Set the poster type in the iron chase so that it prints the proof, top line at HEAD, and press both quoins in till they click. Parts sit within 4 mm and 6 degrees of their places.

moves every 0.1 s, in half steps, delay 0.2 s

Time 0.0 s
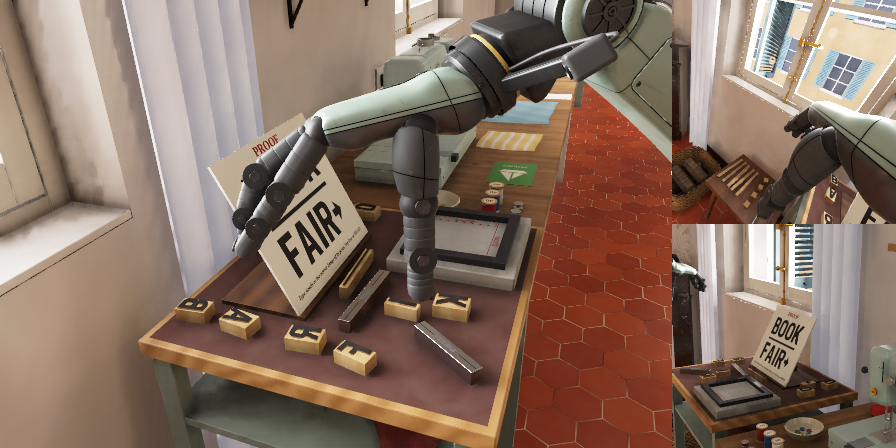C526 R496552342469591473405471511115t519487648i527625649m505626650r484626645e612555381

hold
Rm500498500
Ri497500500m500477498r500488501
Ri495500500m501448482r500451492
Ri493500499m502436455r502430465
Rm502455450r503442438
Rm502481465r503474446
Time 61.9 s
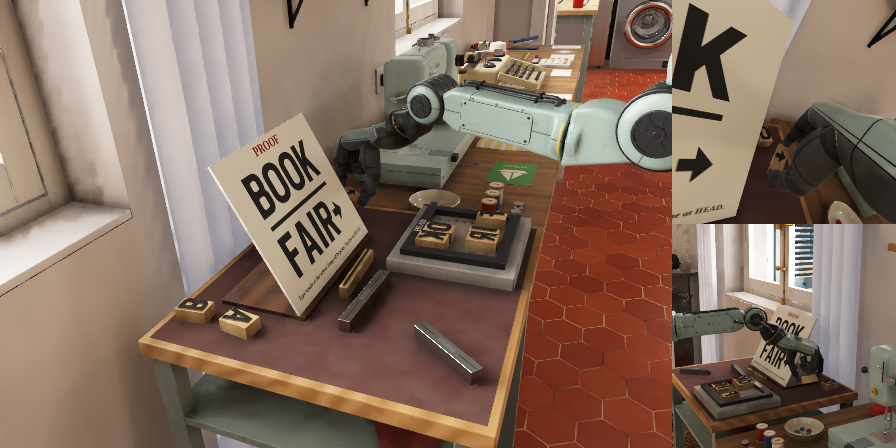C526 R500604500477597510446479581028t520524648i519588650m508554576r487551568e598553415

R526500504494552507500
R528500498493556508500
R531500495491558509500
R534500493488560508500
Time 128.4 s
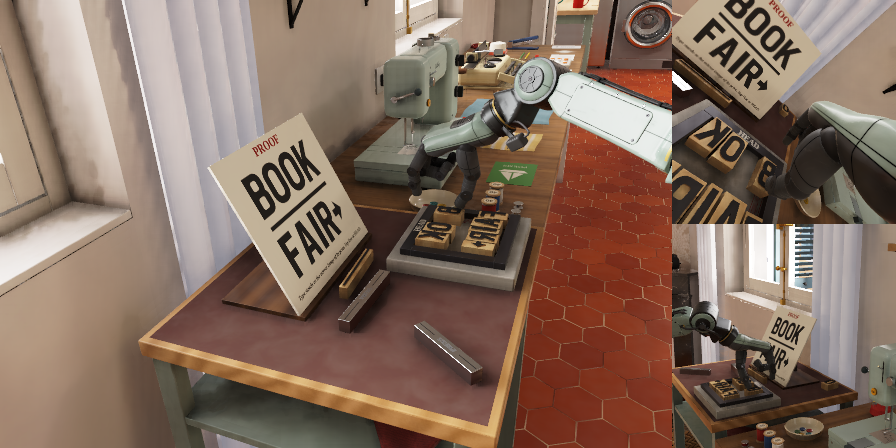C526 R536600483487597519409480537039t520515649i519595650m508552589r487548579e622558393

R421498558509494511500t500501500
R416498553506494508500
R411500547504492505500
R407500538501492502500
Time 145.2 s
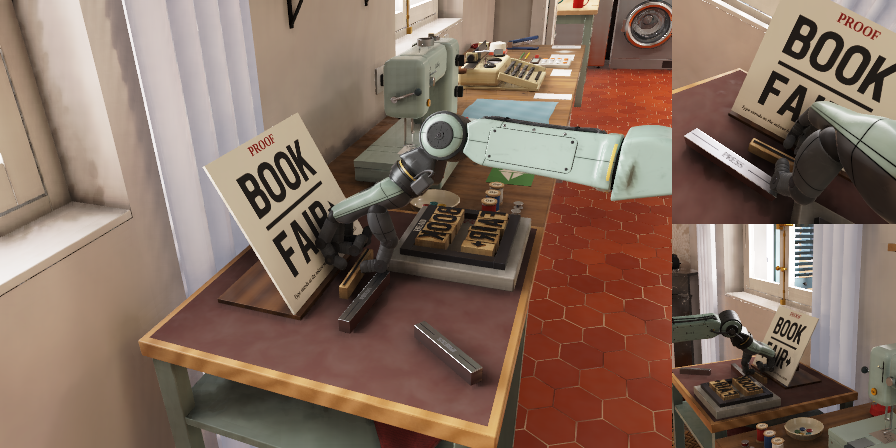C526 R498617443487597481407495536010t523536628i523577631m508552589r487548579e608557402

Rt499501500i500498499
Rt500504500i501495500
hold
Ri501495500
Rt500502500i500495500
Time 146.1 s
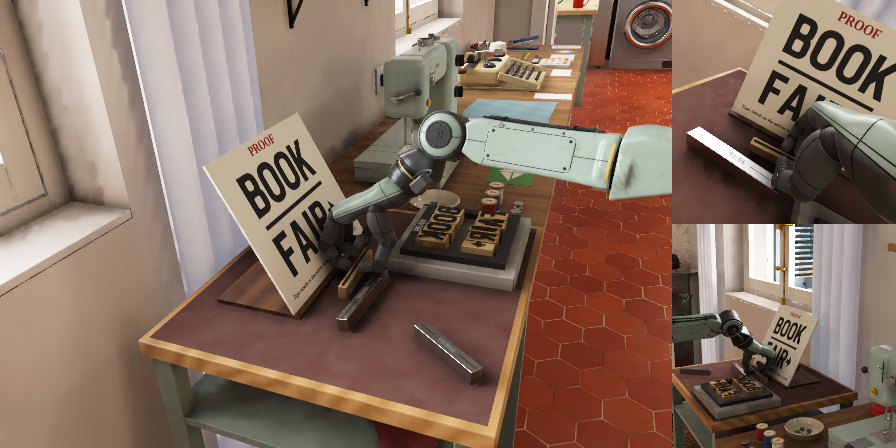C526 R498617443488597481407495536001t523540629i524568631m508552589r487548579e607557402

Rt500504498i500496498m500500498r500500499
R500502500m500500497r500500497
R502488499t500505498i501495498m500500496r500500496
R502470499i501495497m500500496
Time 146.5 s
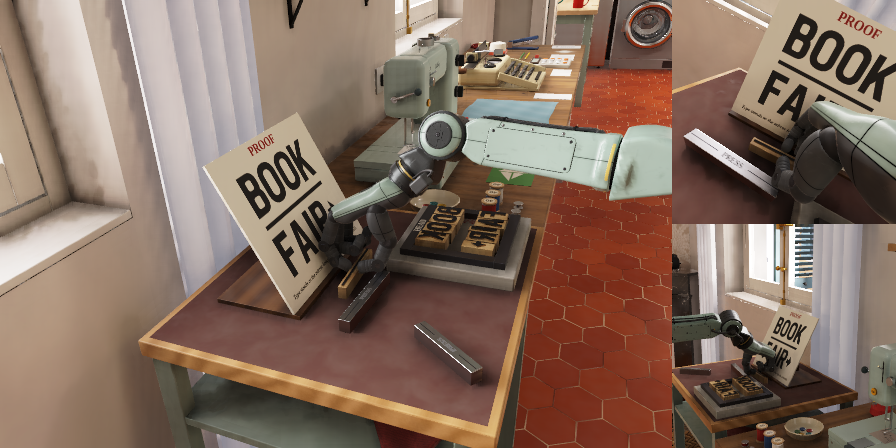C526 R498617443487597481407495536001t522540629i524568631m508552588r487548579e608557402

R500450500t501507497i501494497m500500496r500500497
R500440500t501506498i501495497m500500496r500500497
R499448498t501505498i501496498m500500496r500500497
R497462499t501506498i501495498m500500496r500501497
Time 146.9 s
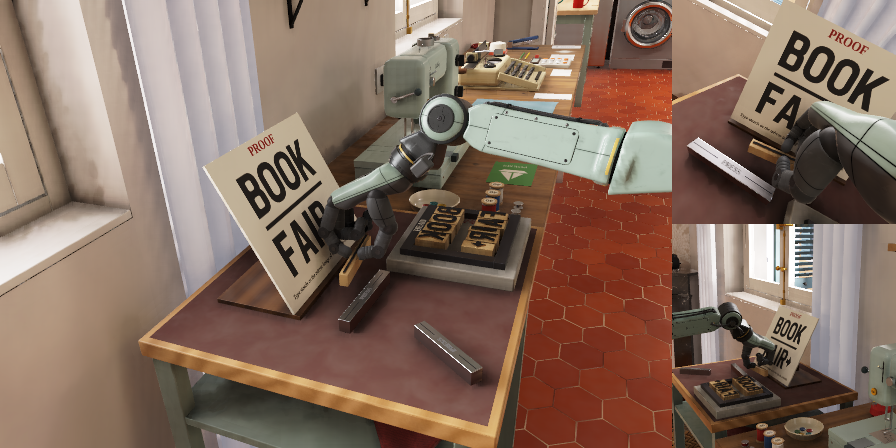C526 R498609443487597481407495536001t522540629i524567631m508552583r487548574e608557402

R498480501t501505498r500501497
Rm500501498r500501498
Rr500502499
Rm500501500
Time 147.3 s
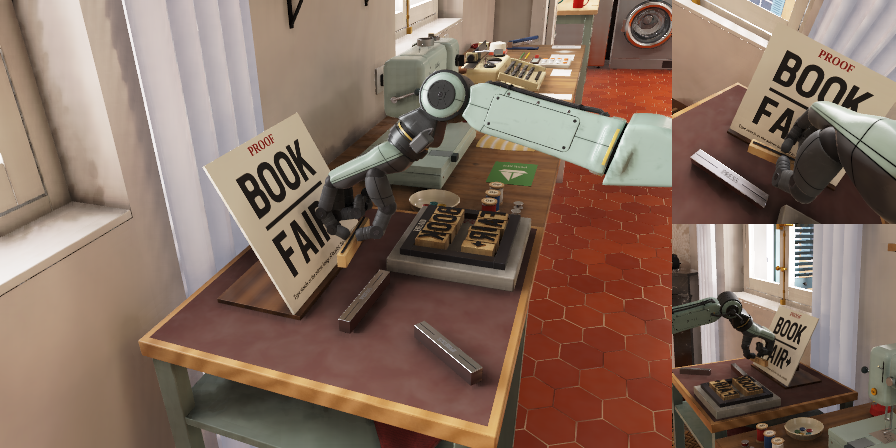C526 R498602443487597481407495536001t522540629i525567632m508553578r487549570e608557402

hold
B493500500
B481500500
B469500500
B459500500
B452500500
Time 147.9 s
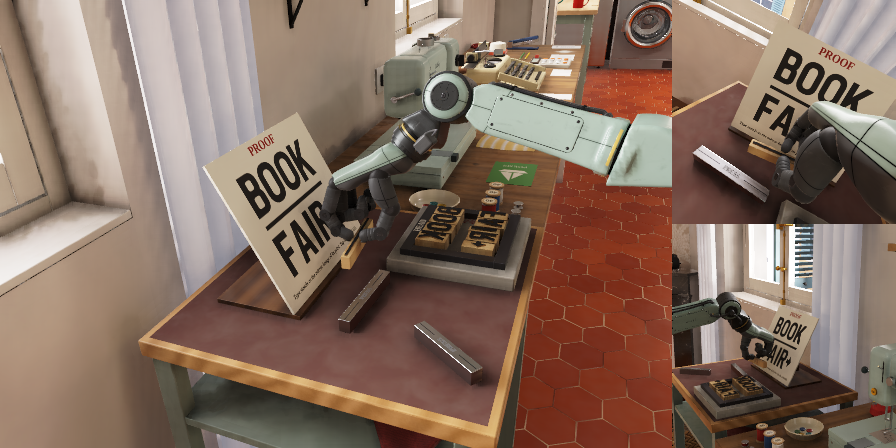C526 R501603443488597481407496536001t522540629i525567632m508554578r487551570e611557401

B448500501
B448500501
B451500500
B457500500
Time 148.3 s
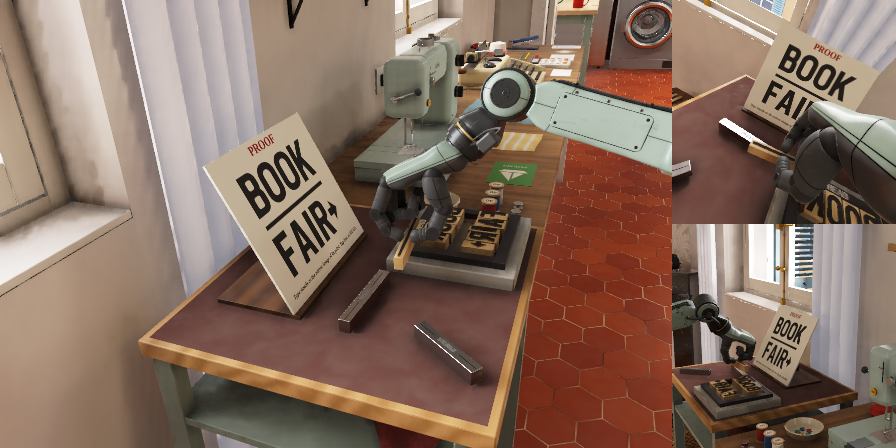C526 R522602439487597481407495536001t522540629i525567632m508554578r487551570e631557398

B467500500
B479500500
B491500500
hold
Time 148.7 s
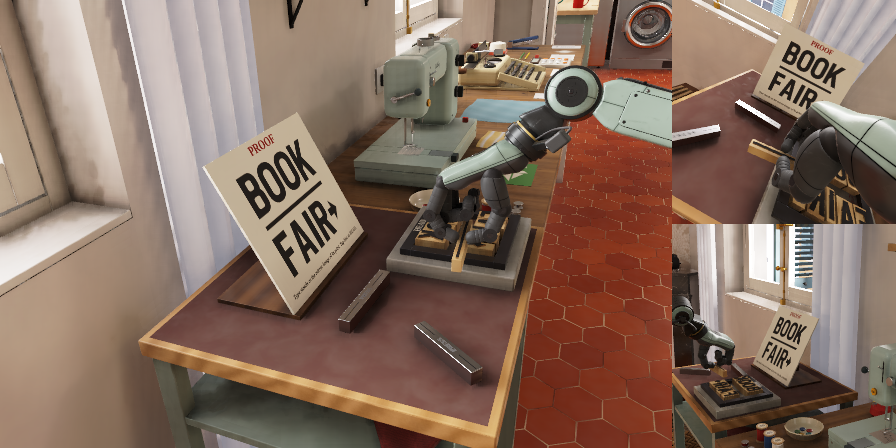C526 R541601435487597481407495536001t522540629i525567632m508554578r487551570e650557394

hold
hold
hold
R504492514509502505500
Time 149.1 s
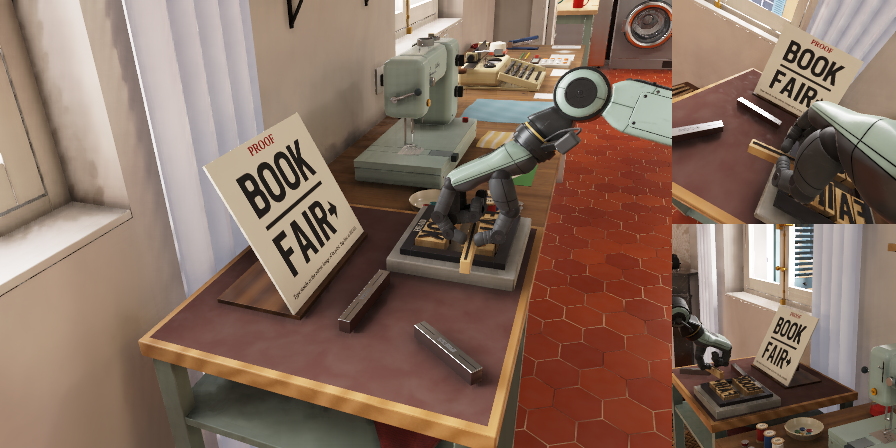C526 R542602435487597481407495536001t522540629i525567632m508554578r487551570e652557394

R504488529518502510500
R505490541523504512500
R507492554525506513500
R511496572514506507500i501495497
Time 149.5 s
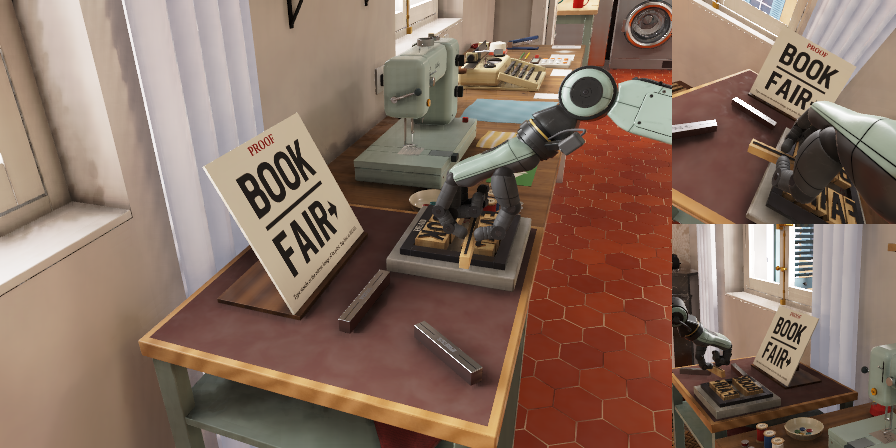C526 R543601438484598487408489537001t522540629i525567632m508554578r487551570e654557393

R508500582495504498500t501506498i501494497m500500499r500500499
R502502572480500489500t502505498i501495497
R500504553474498486500i501494497
R501504530481500491500t501507497i501494496m500500499r500500499
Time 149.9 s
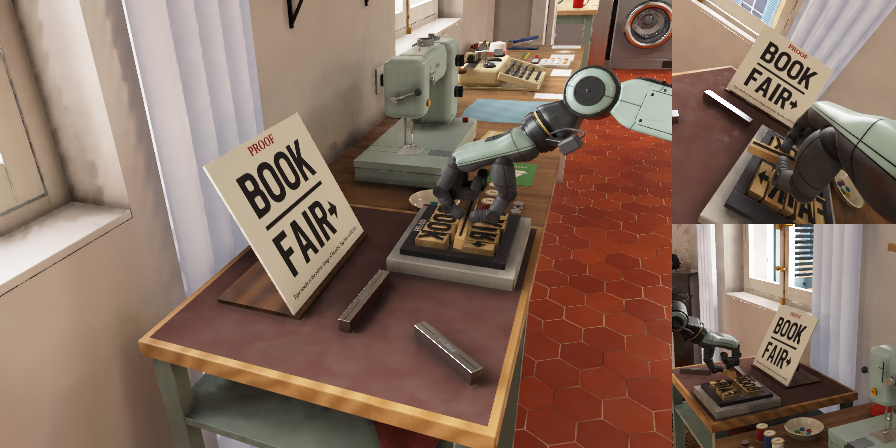C526 R544600453479598496410482539001t522540629i525567632m508554578r487551570e652557396

R502506514489500496500i501493496
R504506505i501494497r500501499
Rt501505498i501496498
Rm500500501r500500501
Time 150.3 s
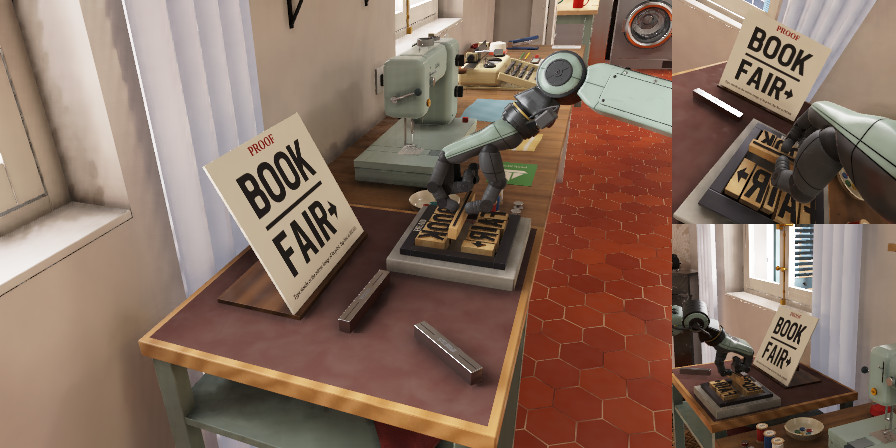C526 R544601461486597481408494540001t523540630i525567631m508554577r487551568e644554405

R498500501
Rt500505498
hold
hold
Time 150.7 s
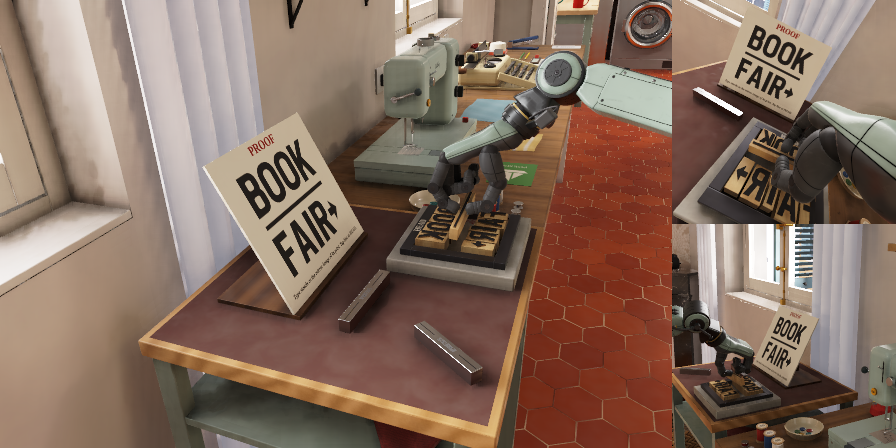C526 R544601461486597481408495540001t523540630i525567631m508554577r487551569e644554405

R500500500494502496500
R498502501489502494500
R497506503490502493500
R501510502494500496500
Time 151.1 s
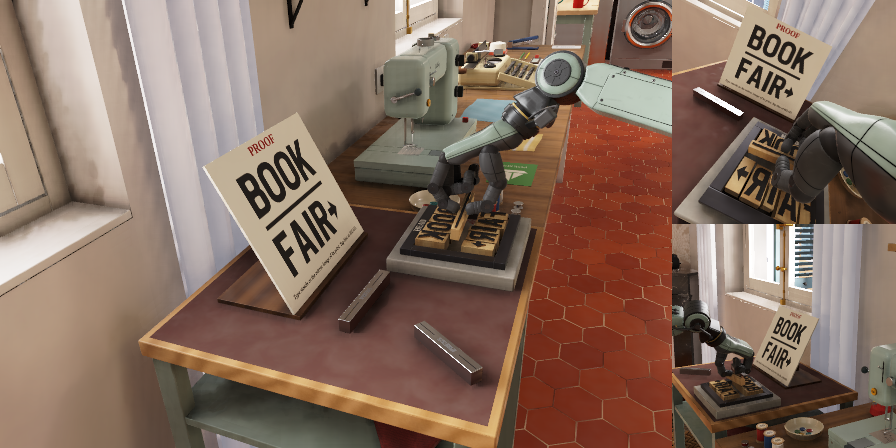C526 R544601461487597479408496540001t523540630i525567631m508554578r487551569e644554406

R500514500495500498500
R500518500
R500518500
R502518499
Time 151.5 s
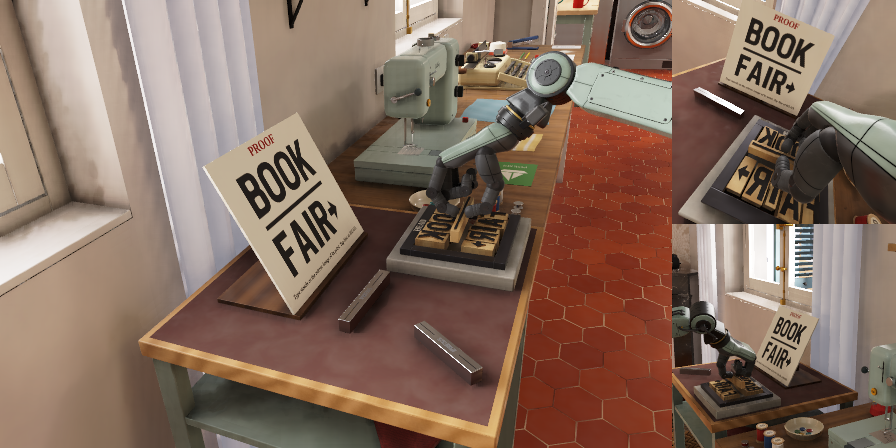C526 R544604461490596474409502541001t523540630i525567631m508554578r487551569e641553408

R500514500
R500510500
R500506500
hold
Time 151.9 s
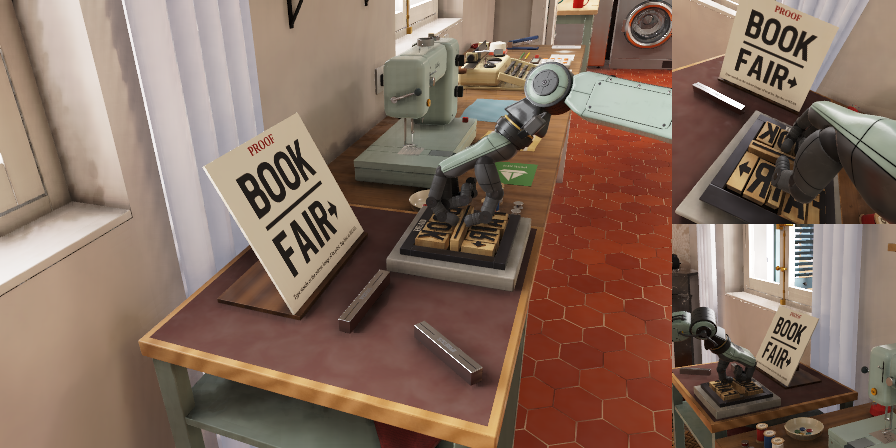C526 R544608461490596473409502541001t523540630i525567631m508554578r487551569e641553408

hold
hold
R500500500t500502499i500498499
Rt500499500i500499500
Ri500501500
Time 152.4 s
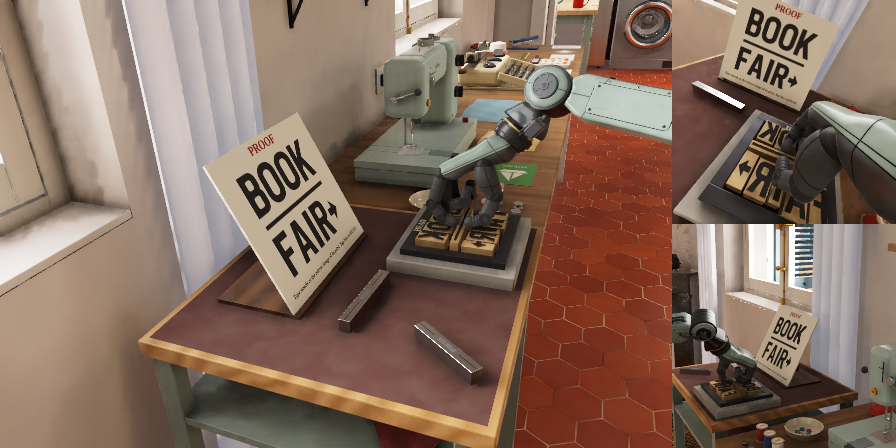C526 R544608461490596474409502541001t523540630i525567631m508554578r487551569e641553408

Rt500499500
Rt500498500i500503500m500500501r500500501
Rt500496499i499507499m500499506r500498505
Rt500495499i499508499m500500507r500497507
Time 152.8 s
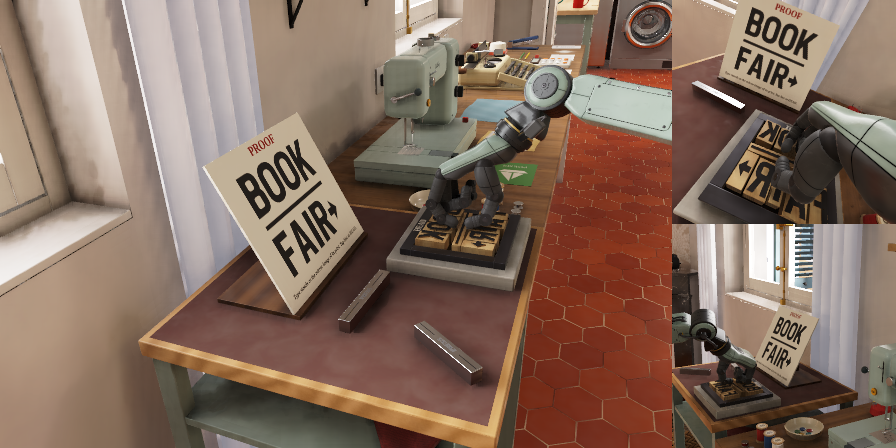C526 R544608461490596474409502541003t523539630i525568631m508554578r487551569e641553408

Rt500498499m500500507r500498507
Rm500500506r500499505
Rt500502500r500500503
R500492500r500500502
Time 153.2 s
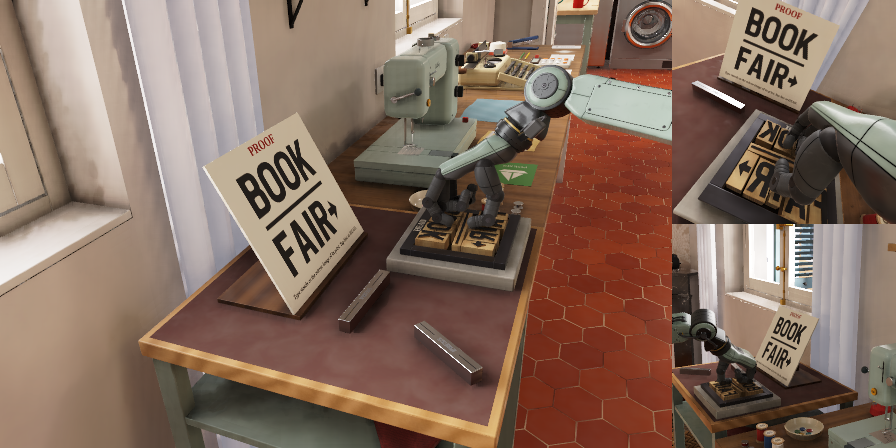C526 R544608461490596474409502541010t523535628i524576631m508553586r487549577e641553408

R500478500m500500501
R500470500m500500501
R500470500
R500478500
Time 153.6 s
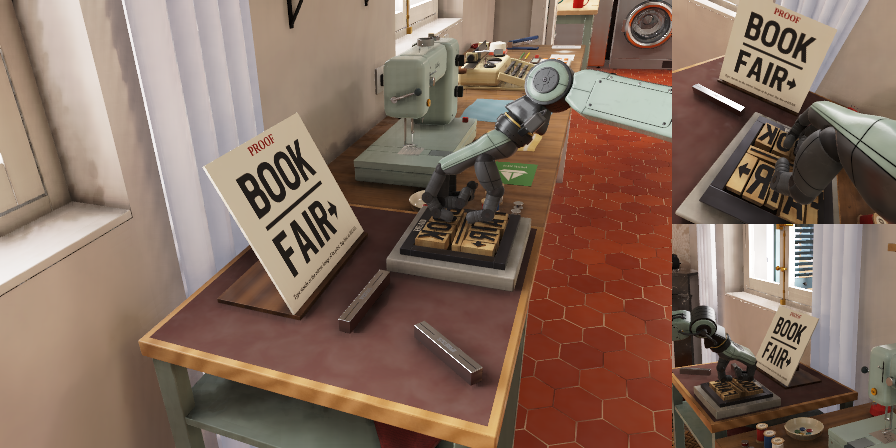C526 R544605461490596474409502541009t523537628i524577631m508553589r487548579e641553408

R500488500
hold
R500500500
hold
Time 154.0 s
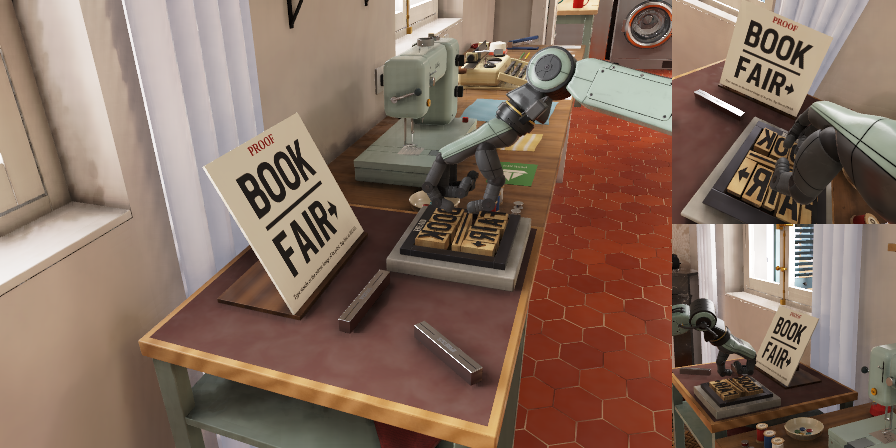C526 R544601461490596474409502541009t523537628i524577631m508553589r487548579e641553408

R498502490505498502500t500496500i499504500
R494502472511494506500
R489504452522490510500
R488508435535486515500
R488508424545482521500
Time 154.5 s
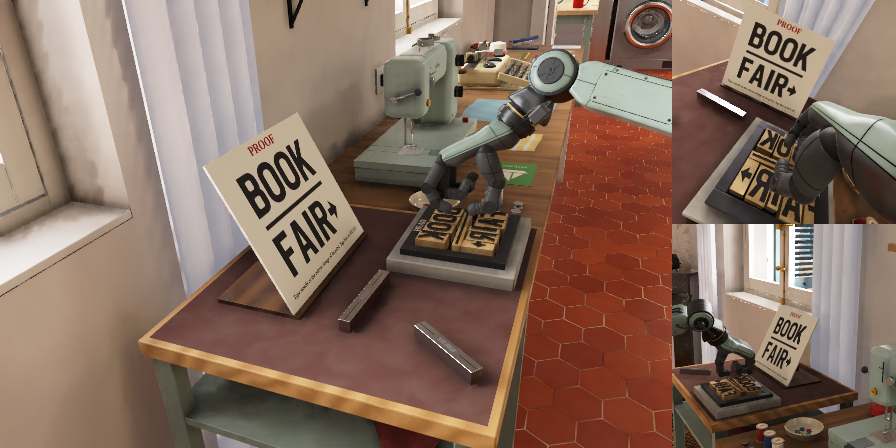C526 R544602458489597477408498539013t522534628i523580631m508553589r487548579e643554406

R486508416547478527500
R482510412539472524500
R479512409525466513500
R477512410513460505500
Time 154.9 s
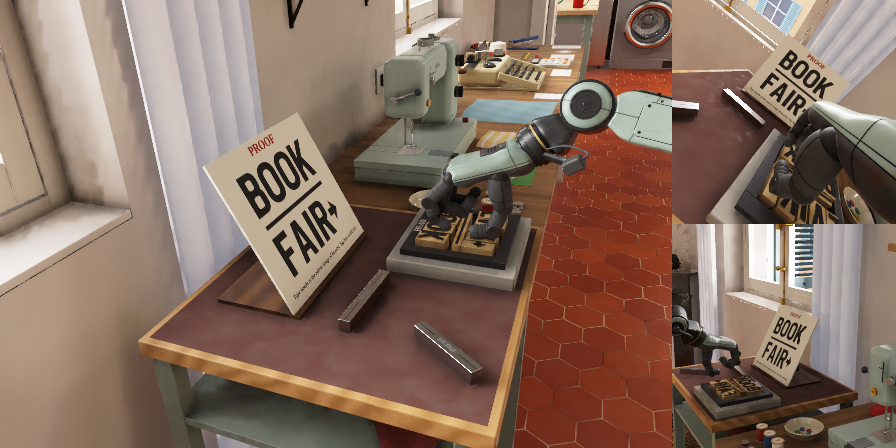C526 R540603444475597505406474522014t523533628i523581631m508553589r487548579e656558391

R474514409506458499500
R474512409505458496500
R474510409503458492500
R471510408503460483500
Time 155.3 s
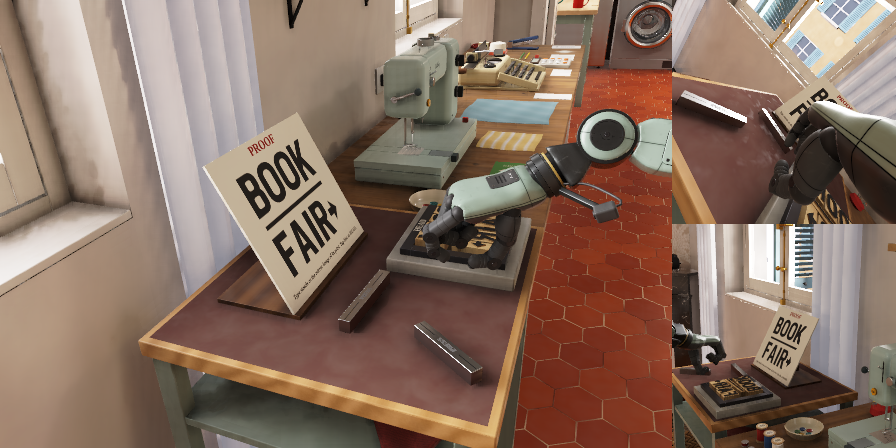C526 R535606424467594511406468491014t523533628i523581631m508553589r487548579e660558388

R469508407506464469500
R470508415510470463500
R474506428510478469500
R483508448507484481500
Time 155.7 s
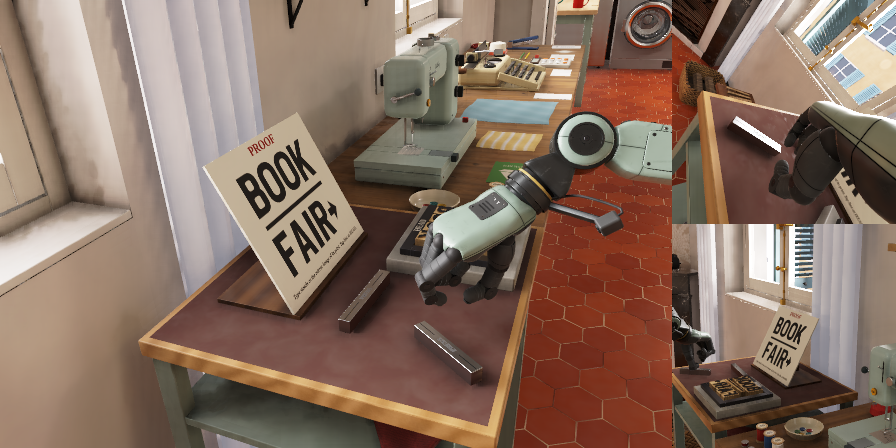C526 R530608403478597507409482462014t523533628i523581631m508553589r487548579e651557390

R492508473503490492500
R497508488501496497500
hold
R500502500
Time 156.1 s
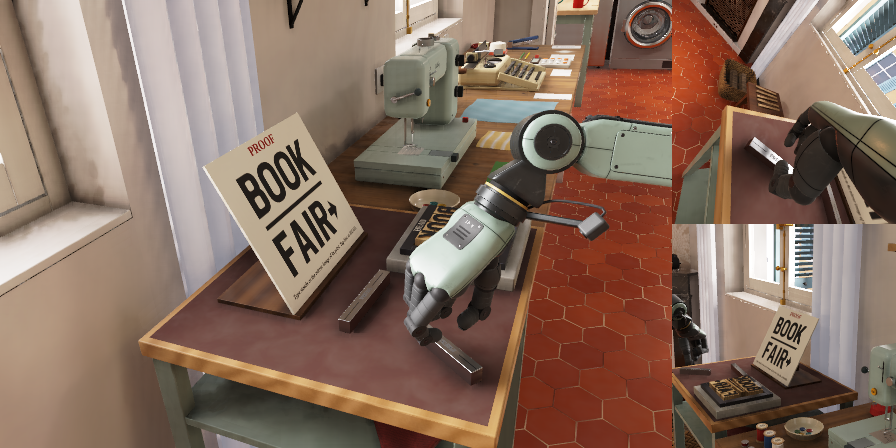C526 R527610391492599512413499450014t523533628i523581631m508553589r487548579e640555389

hold
hold
hold
R500508500
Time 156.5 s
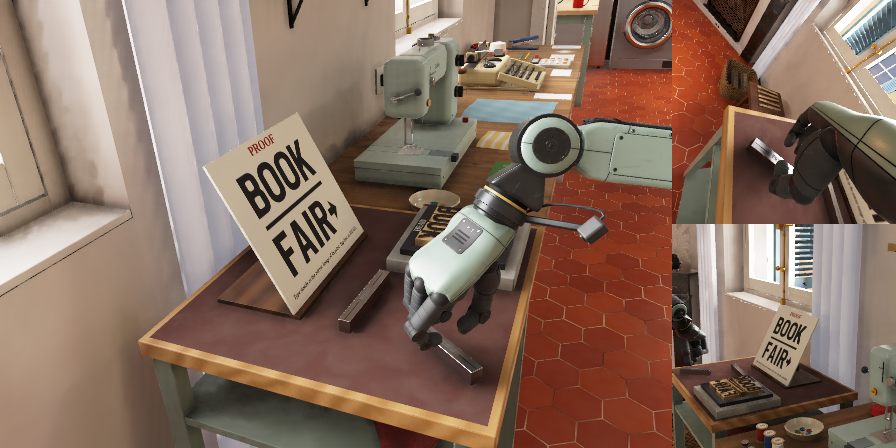C526 R527611391492599512413500450014t523533628i523581631m508553589r487548579e640555389

R500516500499500498500
R500520500
R500522500
R500520500
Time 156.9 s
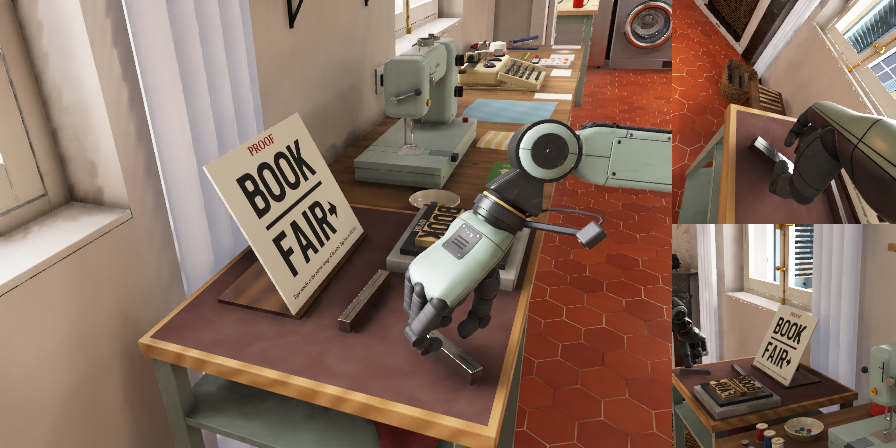C526 R527613391493599512413500450014t523533628i523581631m508553589r487548579e639555389

R500514500
R500508500
R500504500
R500502500
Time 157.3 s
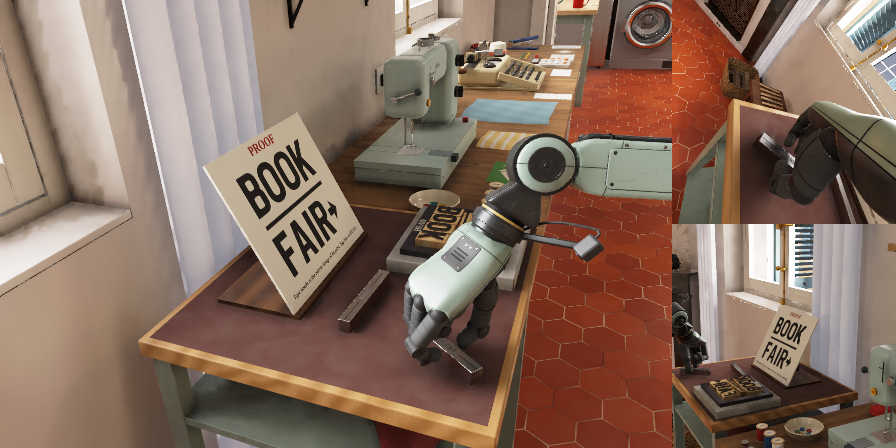C526 R527617391493599512413500450014t523533628i523581631m508553589r487548579e639555389

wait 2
Rt499502500i500498500
Rt500505500i501495500
Ri501495500
Ri500495500
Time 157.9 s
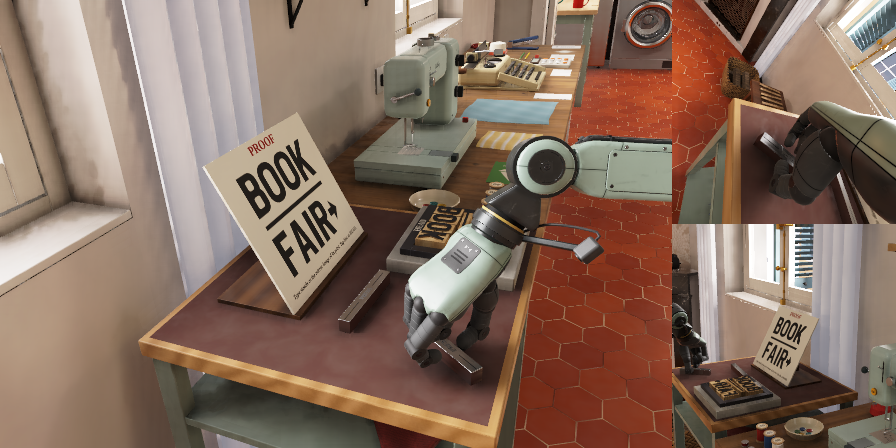C526 R527618391493599512413500450014t522533628i523580631m508553589r487548579e639555389

Rt500497500i500495500
Rt500496500i501495500
Ri501495500
Rt500499500i500499499
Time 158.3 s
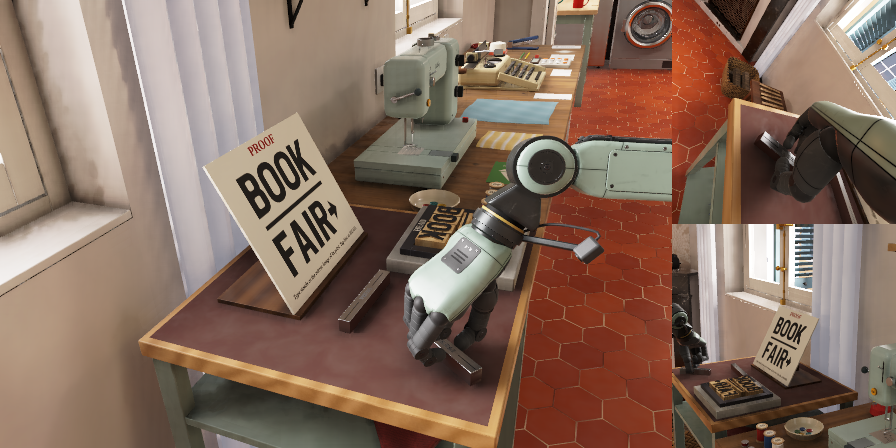C526 R527618391493599512413500450007t522537629i524574631m508553589r487548579e639555389

Rt500504499i500498498m500500499r500500499
Rt501507498i501495497m500500496r500500496
Rt500508497i501494497
Rm500500496r500500496
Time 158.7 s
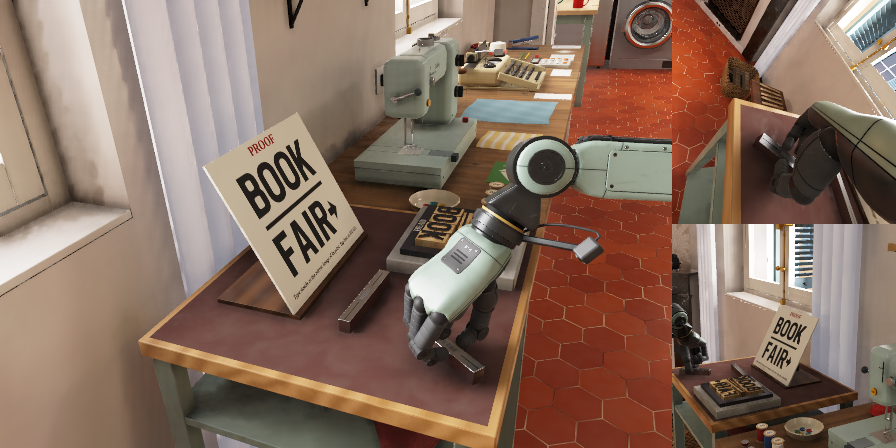C526 R527618391493599512413500450008t522535628i524570630m508553589r487548579e639555389

R500496500t500507498i501493498m500500496r500500497
R500480500m500500496r500500497
R502460504m500500496r500501497
R512444521498496505500i501493496m500500496r500501497
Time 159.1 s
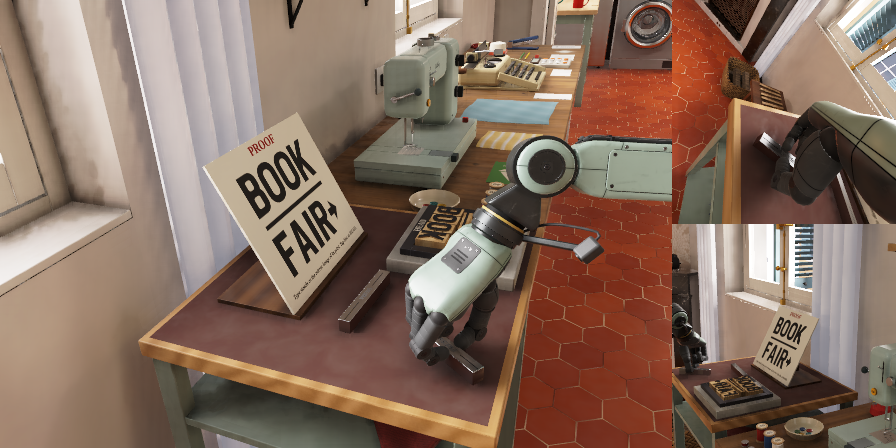C526 R527617391493599512413500450005t522538628i524570630m508553584r487549574e639555389

R523438542496490511500
R536446565496484520500t501507497m500500497r500501497
R545460581497482528500
R549478590501480526500m500501498r500501498
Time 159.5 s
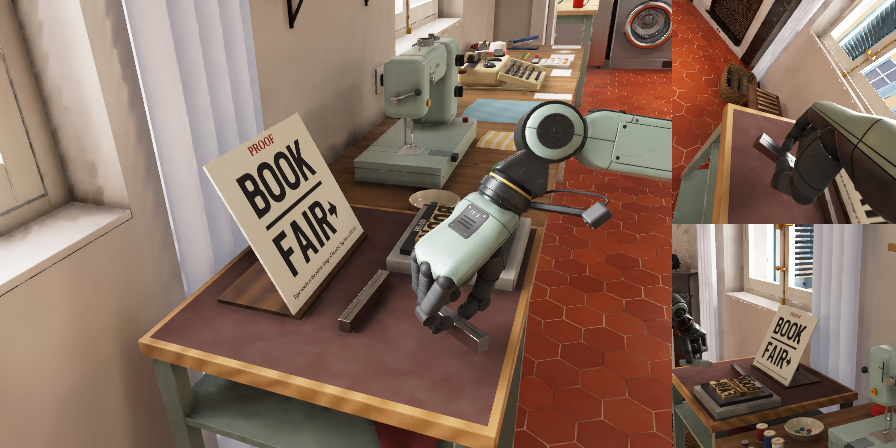C526 R529606396489599510415496447005t522537629i524569631m508553579r487550571e642556390

R548492592506480519500
R546500593512480508500
R546502593514480498500
R541502596515480493500
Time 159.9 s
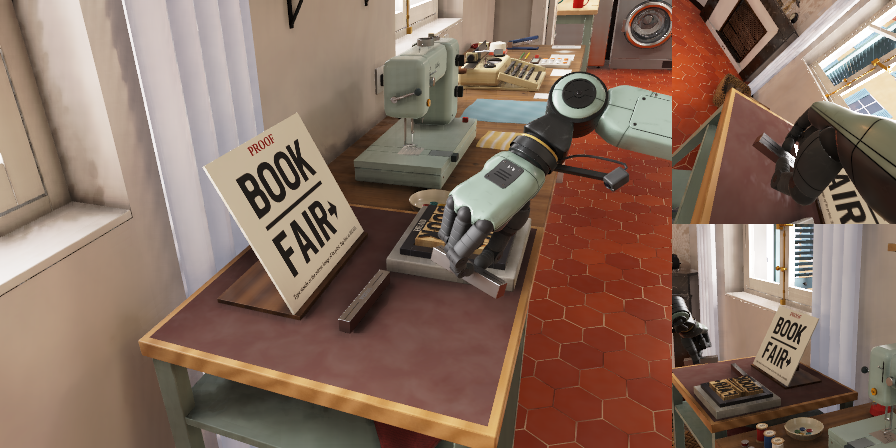C526 R538600414469595507427481435005t522537629i524569631m508554576r487551568e651557393

R535502598514480492500
R525500600514480492500
R518500604514480492500
R515498605509480485500
